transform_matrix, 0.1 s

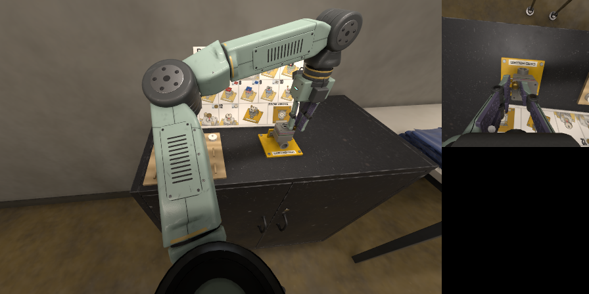R 651 -247 111, 0 0 -100, -16 99 0, 19. Camera 237 -1 423, 71 -1 -71, -2 -100 0
matrix: -0.987 -0.159 0.001 0.651 -0.159 0.987 0.004 -0.247 -0.002 0.004 -1.000 0.111; gripper: 0.019

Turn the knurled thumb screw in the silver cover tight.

matrix: -0.802 -0.597 -0.001 0.652 -0.597 0.802 0.004 -0.247 -0.002 0.004 -1.000 0.112
